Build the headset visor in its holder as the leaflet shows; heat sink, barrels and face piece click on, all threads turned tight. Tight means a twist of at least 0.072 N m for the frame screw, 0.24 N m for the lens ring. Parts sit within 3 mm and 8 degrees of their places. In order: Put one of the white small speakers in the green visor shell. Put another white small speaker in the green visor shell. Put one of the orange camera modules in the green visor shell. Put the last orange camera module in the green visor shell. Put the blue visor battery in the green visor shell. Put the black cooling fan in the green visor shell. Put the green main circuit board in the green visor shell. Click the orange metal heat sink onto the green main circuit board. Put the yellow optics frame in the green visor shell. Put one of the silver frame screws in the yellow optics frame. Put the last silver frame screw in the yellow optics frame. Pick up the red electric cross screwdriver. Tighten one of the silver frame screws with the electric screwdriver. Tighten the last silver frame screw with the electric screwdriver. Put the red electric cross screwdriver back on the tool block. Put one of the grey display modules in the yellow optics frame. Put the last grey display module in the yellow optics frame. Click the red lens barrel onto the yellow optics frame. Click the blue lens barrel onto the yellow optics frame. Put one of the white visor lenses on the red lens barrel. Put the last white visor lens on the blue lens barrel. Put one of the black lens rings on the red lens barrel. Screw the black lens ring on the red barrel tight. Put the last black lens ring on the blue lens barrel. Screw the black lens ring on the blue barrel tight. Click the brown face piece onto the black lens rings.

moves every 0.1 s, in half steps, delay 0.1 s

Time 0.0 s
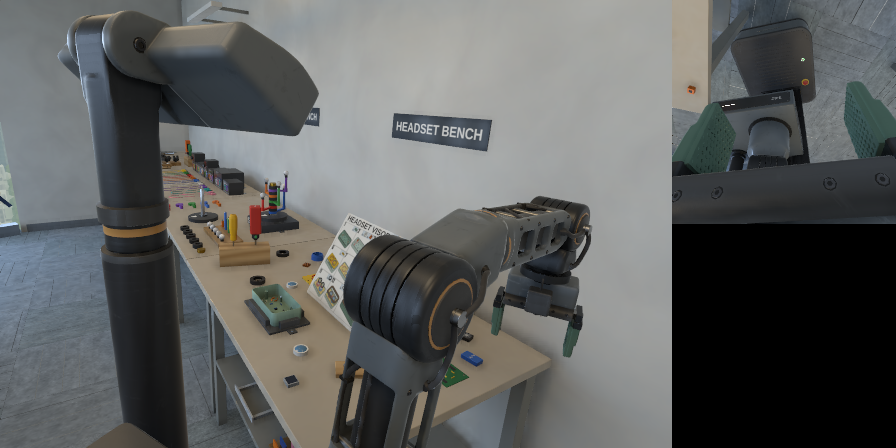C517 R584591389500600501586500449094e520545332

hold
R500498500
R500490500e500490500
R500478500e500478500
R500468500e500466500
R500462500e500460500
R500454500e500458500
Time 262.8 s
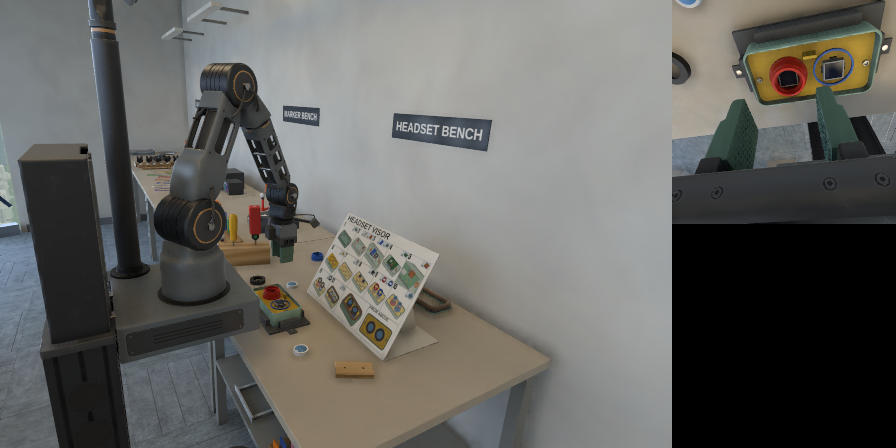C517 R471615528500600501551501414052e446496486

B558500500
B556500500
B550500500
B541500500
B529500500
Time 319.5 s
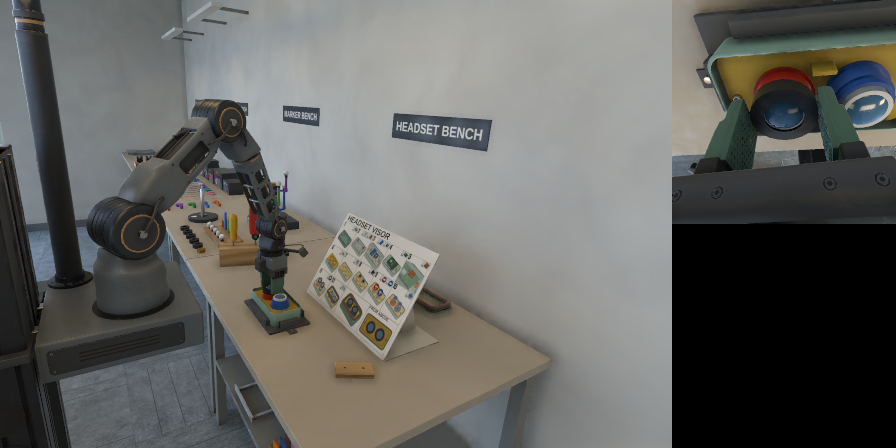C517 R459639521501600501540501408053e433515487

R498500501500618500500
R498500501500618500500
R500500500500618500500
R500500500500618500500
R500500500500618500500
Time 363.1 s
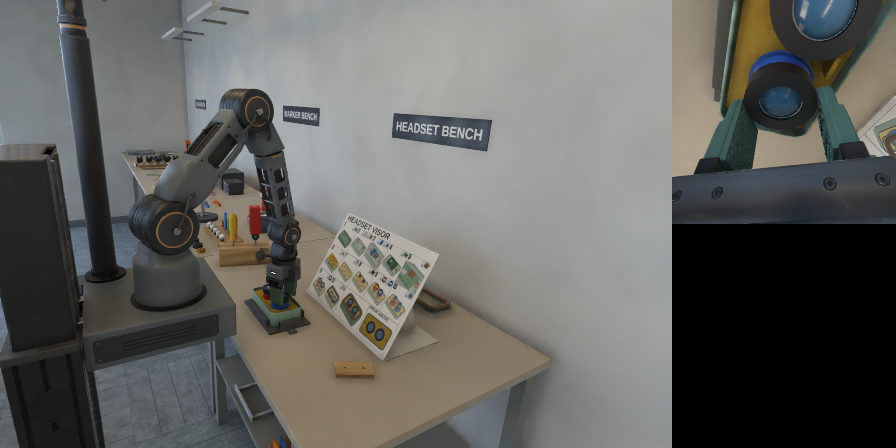C517 R470639505500600501567499574053e450508485

R489502492501616502500
R487502495500618500500
R486502498500618500500
R487502501501618502500
R488502503501608502510
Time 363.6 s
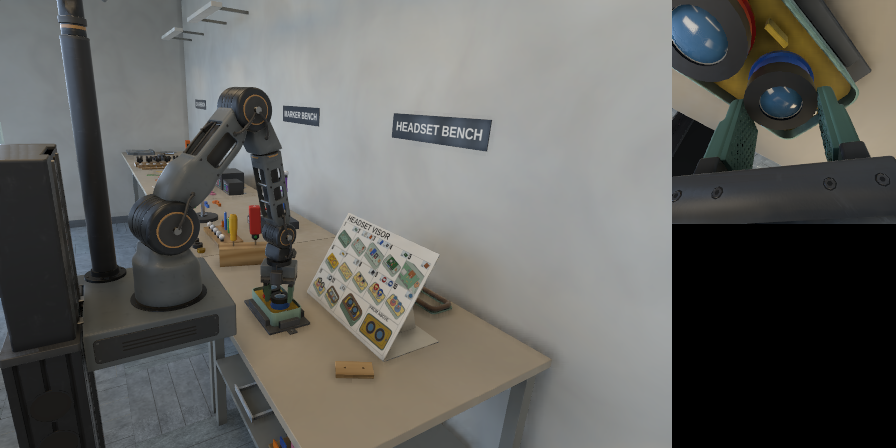C517 R467639504501600501596500471053e448508485

R493502503500566500504
R496502502500524500500
R498502501501504502500
hold
hold
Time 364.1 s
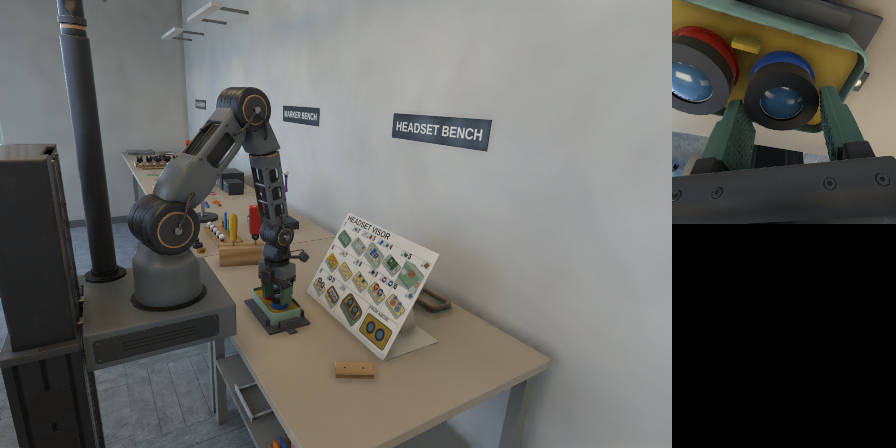C517 R466639505501600501583500444057e448508486

R501498497500492500500
R505498497500450500500
R510500498499406498500
R513500499499386498500
R513500499500382500500
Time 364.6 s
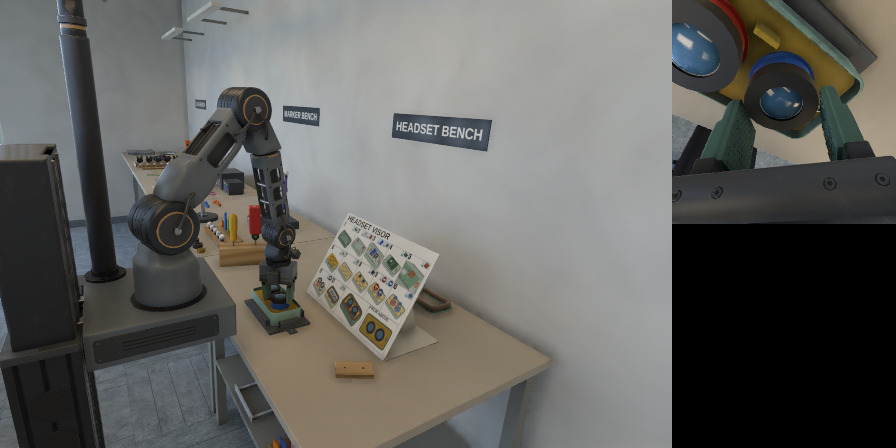C517 R467639504501600501600499500057e449508485

R512500503500382500500
R511500506499382498500
R509500509499382498500
R507500510499382498500
R505500511499382498500
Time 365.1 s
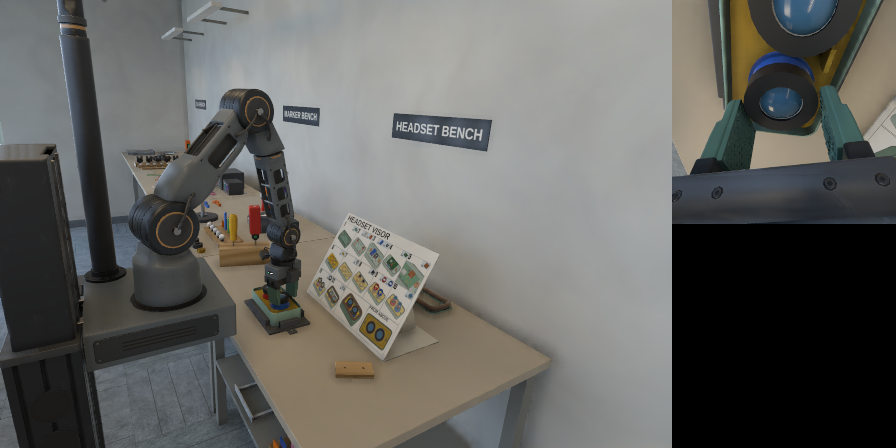C517 R470639506500600501543499590057e450509486

R502500510498392501490
R501500506498432501500
R501500502500476500500
hold
R500498500
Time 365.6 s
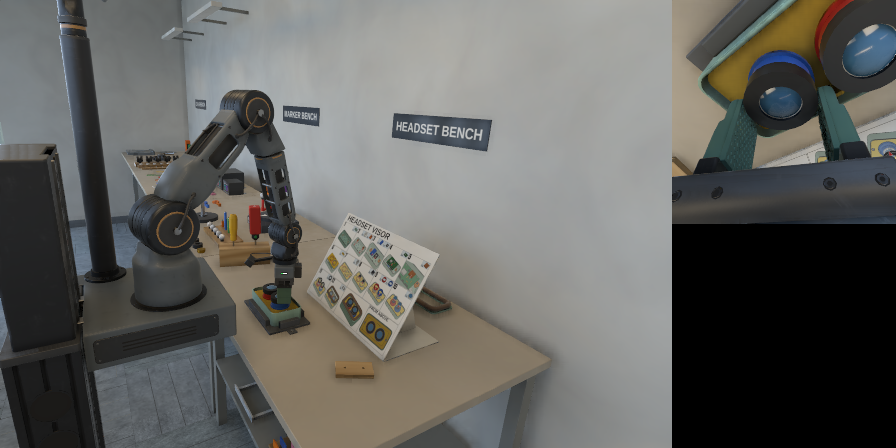C517 R470639508500600500491500600053e450509486

hold
R500498500500508500494
R500500496502550499500
R498500490502596499500
R495500489501614502500
R493500490501616502500
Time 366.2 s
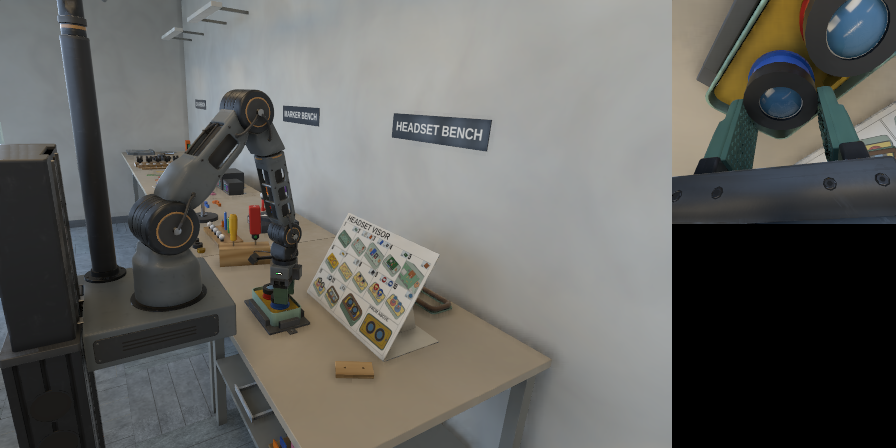C517 R470639506500600500539499592053e450509486

R491500491502618499500
R489500494502618499500
R488500497501618502500
R488500499501616502500
R487500501500618500500
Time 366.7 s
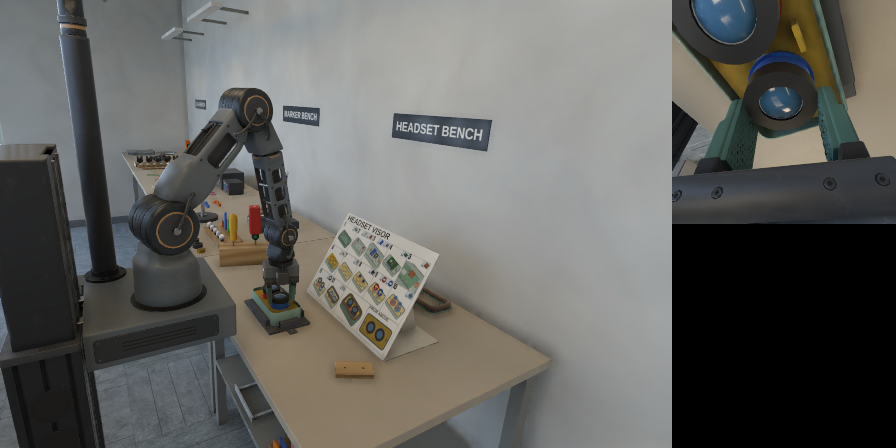C517 R468639504500600501599500516053e449508485

R488500503502610499510
R493500503502566499505
R498500501500522500500
hold
hold
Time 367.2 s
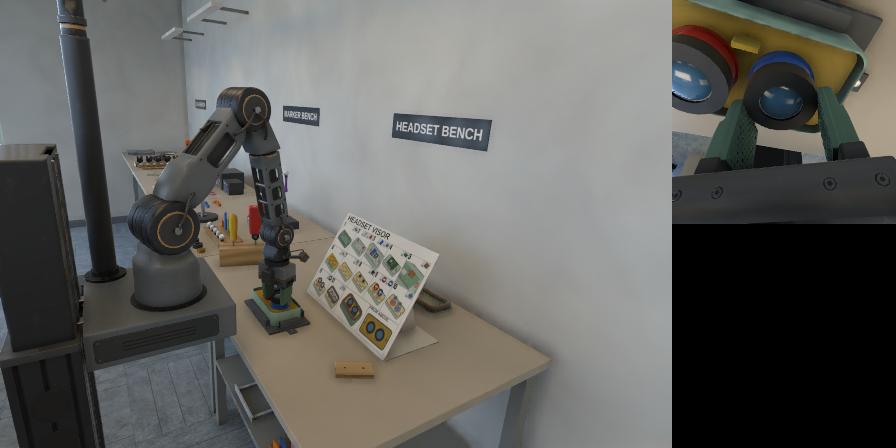C517 R466639505501600501583500444056e448508486

hold
R500500500500492500500
R504500498500450500500
R509498496500406500500
R512498497500386500500
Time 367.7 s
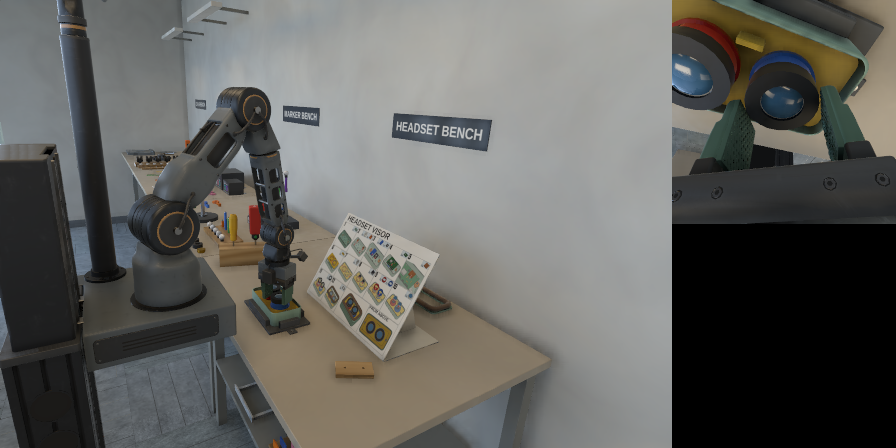C517 R466639505501600501595500469058e449508485

R513500500499384498500
R513502505499382498500
R512500507499380498500
R510498507499382498500
R506500508497384499500
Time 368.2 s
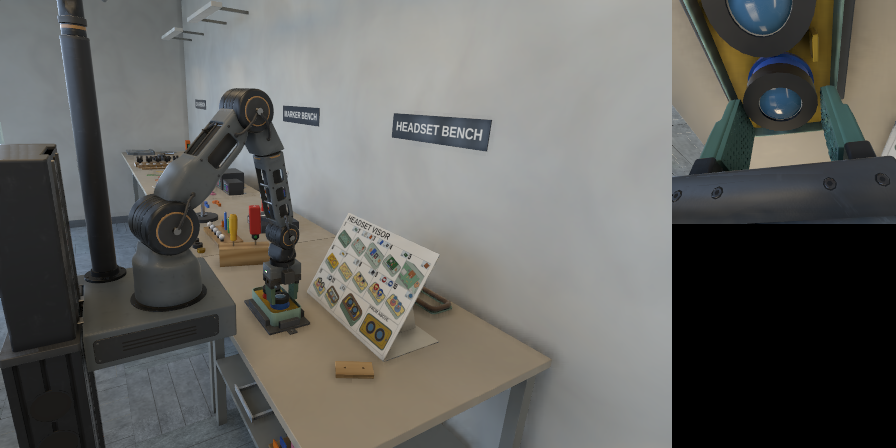C517 R470639505500600501570499571058e450508485

R505500511498392501500
R502500510500406500489
R501500506500444500500
R501500502500482500500
hold
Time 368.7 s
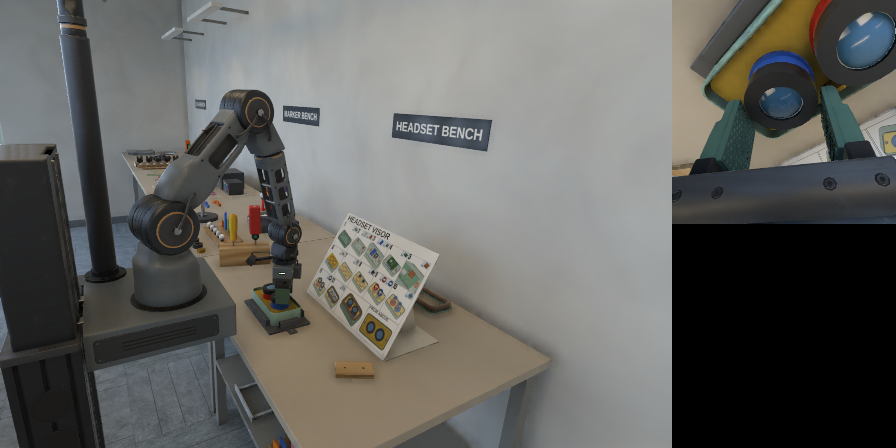C517 R470639507500600500500500600054e450509486

hold
hold
R499500498500508500493
R499500494500550500504
R498500490500594500500
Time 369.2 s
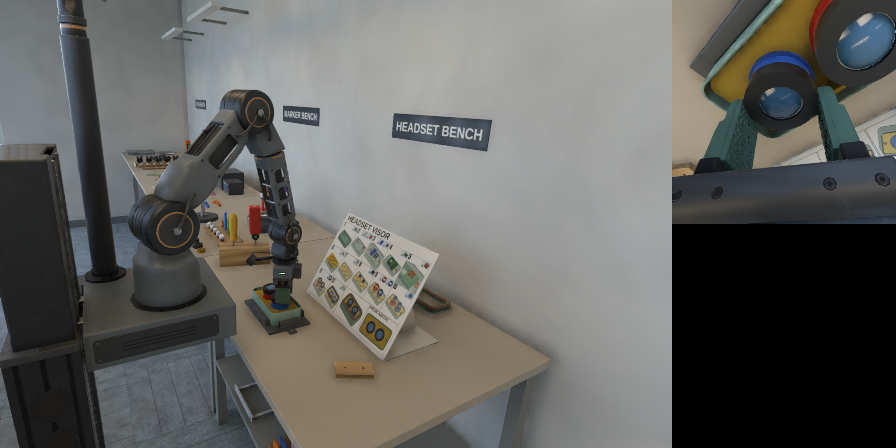C517 R470639507500600500507500600053e450509486

R495500489502614499500
R493500490502616499500
R491502491501608502500
R491502495501594502500
R494500496500556500500
